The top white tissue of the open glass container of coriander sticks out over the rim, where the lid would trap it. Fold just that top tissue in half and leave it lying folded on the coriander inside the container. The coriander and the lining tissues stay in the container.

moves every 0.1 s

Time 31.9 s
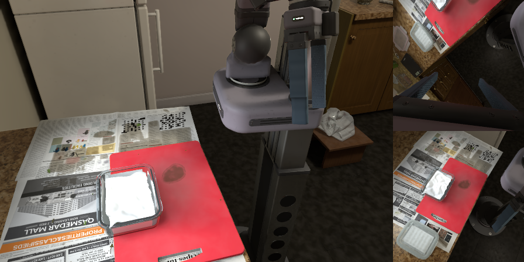C535 R554577368510592462553528580128e541506471

hold
R498500499499497502500
R495501498497493505492
R489501496495486510500
R482502494494478516491
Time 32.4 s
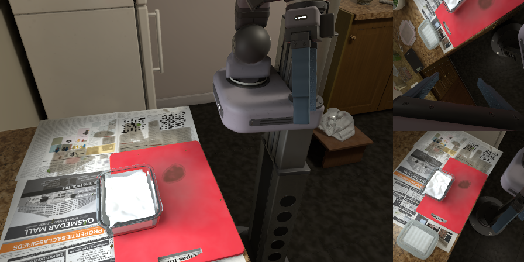C535 R551577367506591458537537585111e541506472

R475503492494471522500
R469505490496468526489
R464507489498467528500
R461509488501467528489
R460510489505466529500
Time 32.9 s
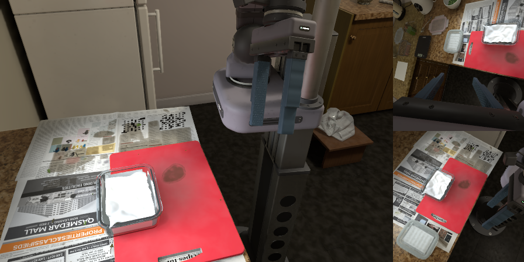C535 R533581361489588453463540584089e542506470

R460510489508467529489
R460511489510467528500
R460512489512466527490
R461513490515466527500
R462514491517466526489
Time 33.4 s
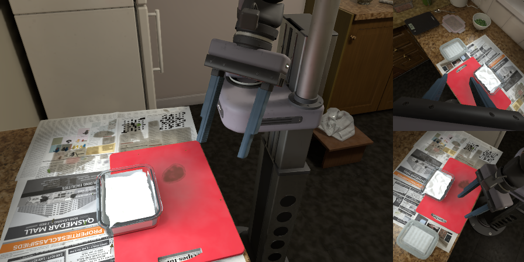C535 R511587355471587461411491545057e541506458

R462515491520466525500
R462516491522465524489
R463517492524466522500
R464518493526466521490
R464519493528466520500
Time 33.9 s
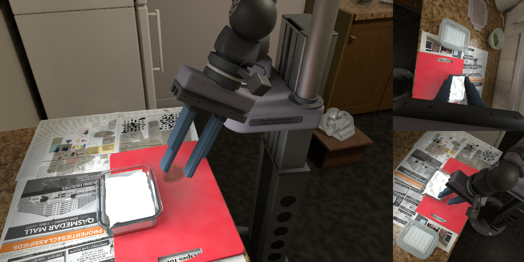C535 R491596351455586476419449472036e537510441

R465520492529466518500
R465520492531466516500
R466521493533467516500
R468522494534467514500
R470522494535468513500
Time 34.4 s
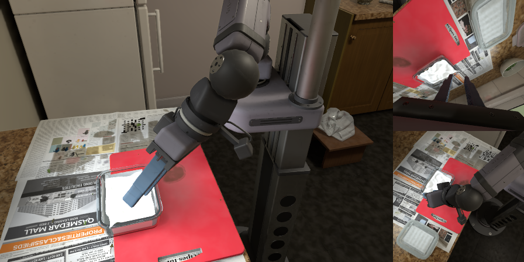C535 R473608347440580495470472409036e532520421

R472520495535469512500
R475519495535471510500
R479517496533475508500
R483515497529479506500
R487512498522484505500
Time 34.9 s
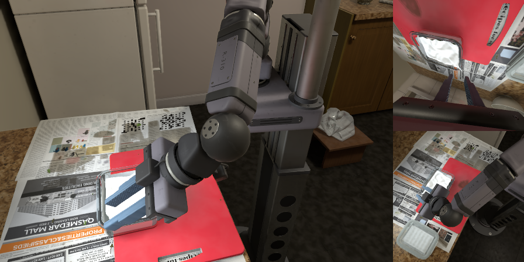C535 R461617345427568509516529406036e528535406

R490510498516488504500
R494507498510493502500
R496505499505497501500
R498503500502499500500
hold
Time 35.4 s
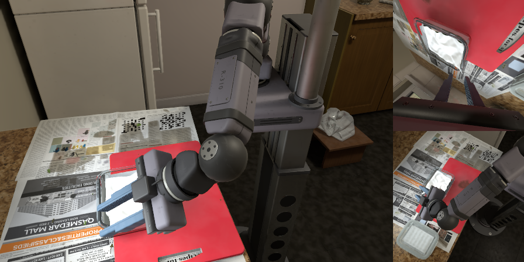C535 R459620344425565511523543413036e527540403

hold
hold
R500502500
R500504500
R500506501
R499507501
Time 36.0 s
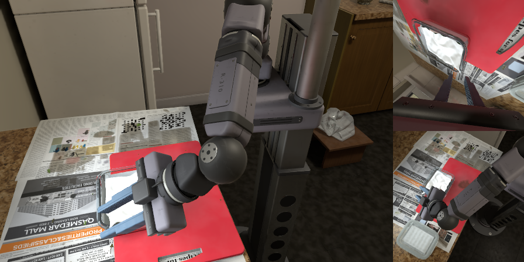C535 R459622345425565511523542412036e527541403

R499506501
R500504501499500500496
R500502502
R499500503500500501496
R499500503
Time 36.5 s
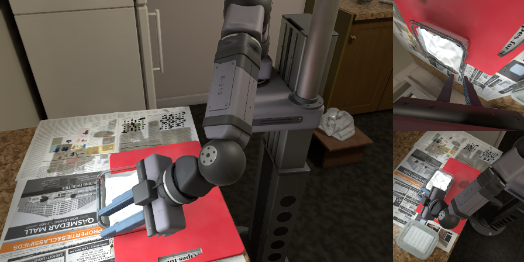C535 R458624346424564511523542412029e527541403

R500500502500500500496
R500500501
R500500501500500500496
hold
R500500500500500500496
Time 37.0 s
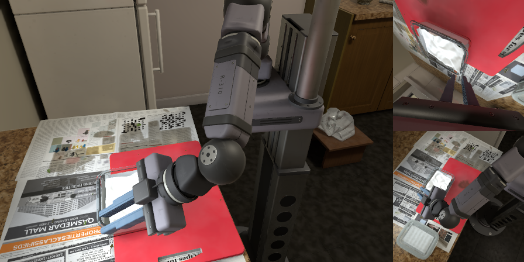C535 R458624346424564511523542412017e527540403

hold
R500500500500500500496
hold
R500500500500500500497
hold
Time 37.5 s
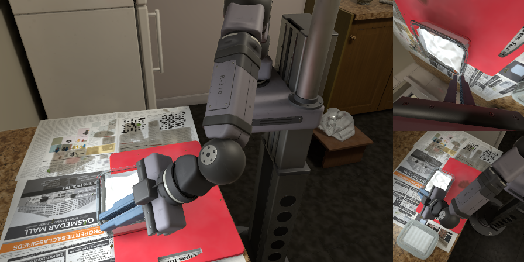C535 R458624346424564511523542412009e527540403

R500500500500500500497
hold
R500500500500500500497
hold
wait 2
R500498500
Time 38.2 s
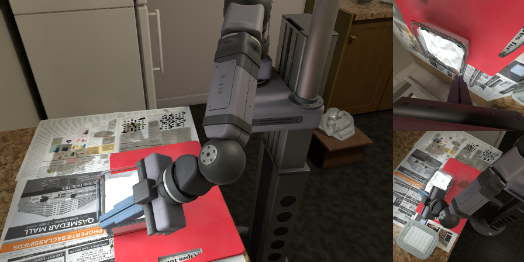C535 R458624346424564511523542412001e527540403

R500495500500500500506
R501490500
R502485499501499500500
R503482498
R504483496500499500500
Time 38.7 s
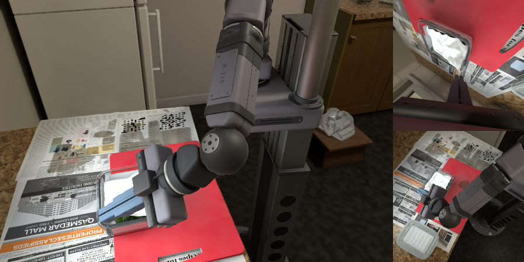C535 R459618346424564511524543413002e528538405

R504491491500498500500
R503501486
R501508482501498500500
R500510480502498500500
R499509481503498501500
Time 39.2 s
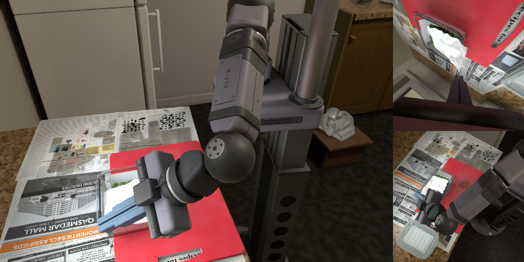C535 R460618338424564510526544414002e528543401

R499508482503498501500
R499507483502498501500
R499507485
R499505489500498500500
R500504493
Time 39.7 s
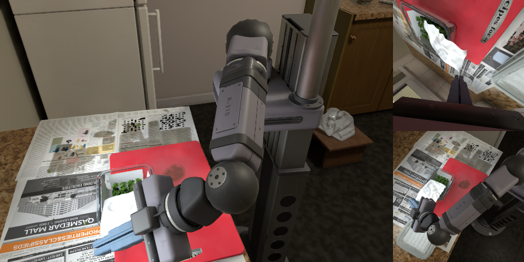C535 R460622330423563510528547416002e528555395

R500501496
hold
hold
hold
R500500499
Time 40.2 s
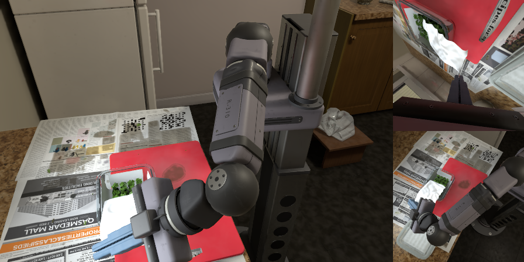C535 R460622329423563509529547417002e528556395

R501500498
R502501497
R502500495
R501500496
R501500497500500500524
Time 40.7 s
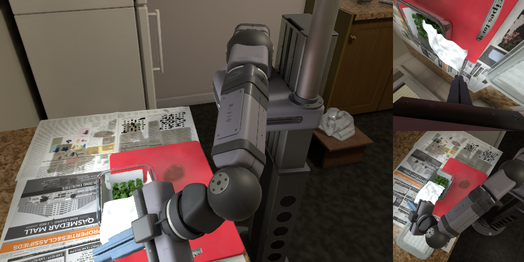C535 R460622328423563509529547417002e529559394

hold
hold
hold
hold
hold
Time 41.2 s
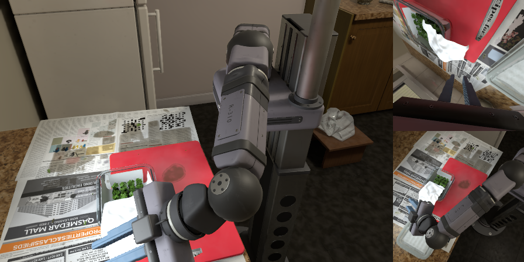C535 R460622327423563509529547416026e529559394

R500499500501500500500
R501496500502500501503
R504493501504501502508
R507486502508500503500
R510481503511499504510
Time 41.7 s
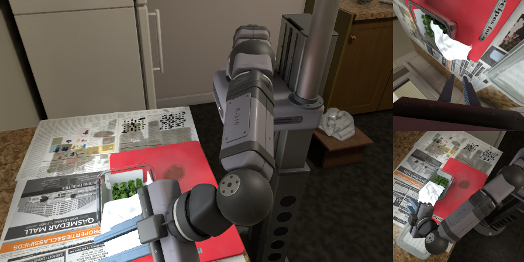C535 R463617328421560514527555421026e530563393

R512481505512497505500
R513483507511495504511
R512486507509492503500
R512490508508489502500
R512495509507487501500
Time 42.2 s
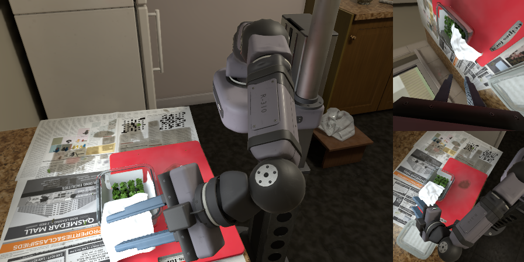C535 R469610331415552513534570437037e535554395

R513498509505485500500
R513501510505484500503
R512504512505483500500
R512507512506482500500
R512508512507482500500
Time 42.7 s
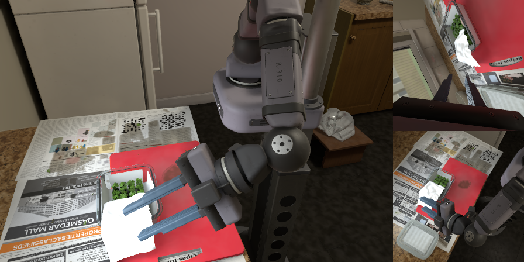C535 R476612337415551490550575457040e539534406

R512509512508484501500
R512509512508485502503
R512509511510486504500
R511508511511488506500
R510509511512490508500
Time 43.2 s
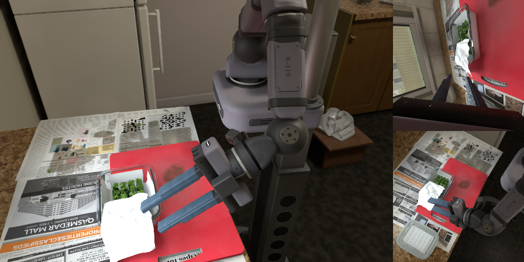C535 R482616343415548477551584485043e542527412

R509510511513492509500
R506513510512494510500
R503516509510495510500
R500519508508496509500
R497521507505498507500
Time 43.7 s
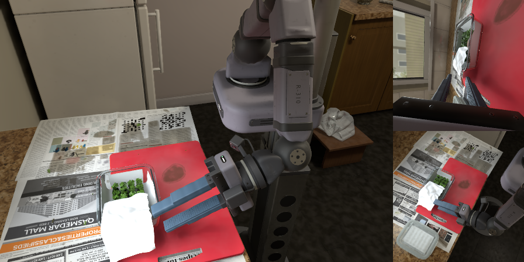C535 R484624347410537476536593506043e545533407

R496517504503499505500
R497512502502499503500
R498506501
hold
hold
hold
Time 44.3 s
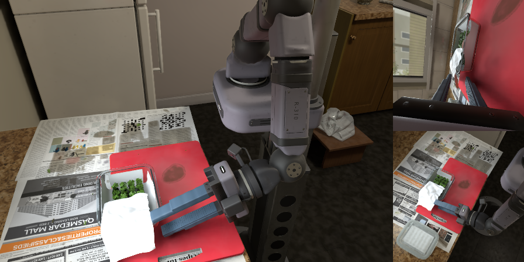C535 R483629348409534476533594509043e545538403

R498500500
R495500499
R490500497
R486501496500501500500
R483501496
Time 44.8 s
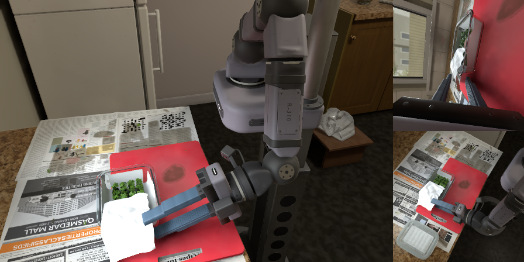C535 R478629347409534477533594509043e543539402

R482501496
R482500495499501500500
R482501495
R483500495
R485500497
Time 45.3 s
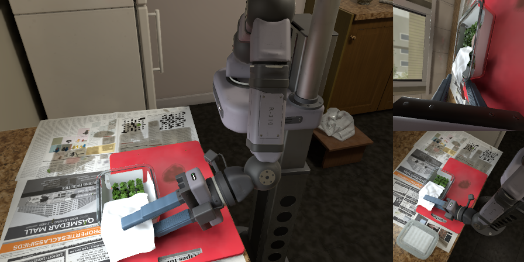C535 R469629345409534477533594508043e537541401

R489500498
R493500498
hold
hold
R500500500500500500496
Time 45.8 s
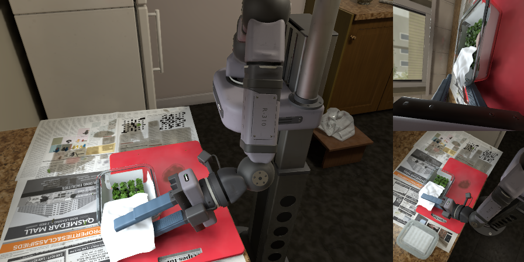C535 R466629344409534477533594508043e535541401

hold
R500500500500500500496
hold
R500500500500500500496
hold
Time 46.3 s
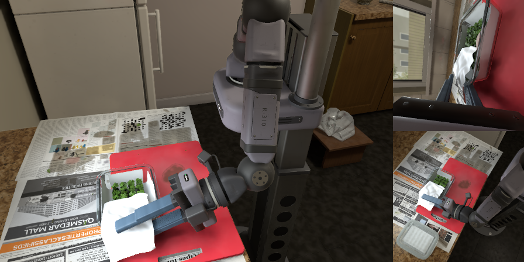C535 R466629344409534477533594508031e535541401

R500500500500500500496
hold
R500500500500500500496
hold
R500500500500500500497
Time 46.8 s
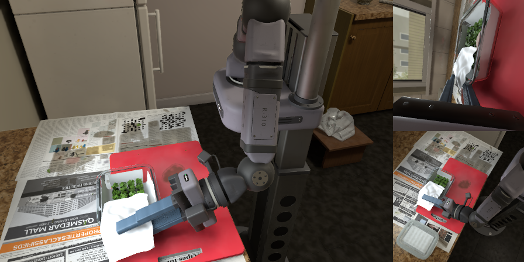C535 R466629344409534477533594508020e535541401

hold
hold
hold
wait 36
R500500500500500499496
hold
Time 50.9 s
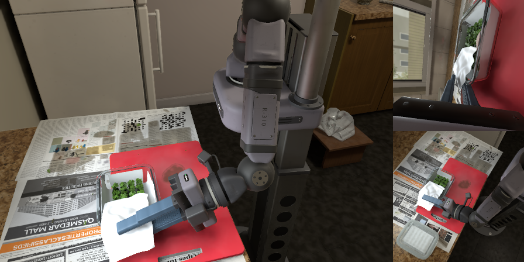C535 R466629344409534477533594508019e535541401

hold
R500499500500500500496
R500498500
R500498501500501500497
hold
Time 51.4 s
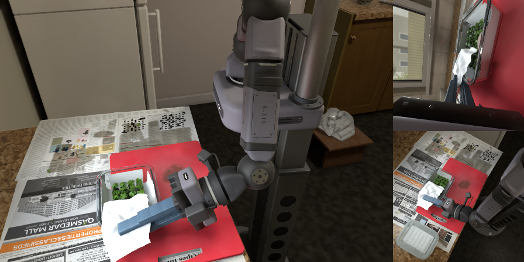C535 R466628344409534478534594508009e535540402

R500500500500500500497
hold
R500502500500500500497
hold
hold
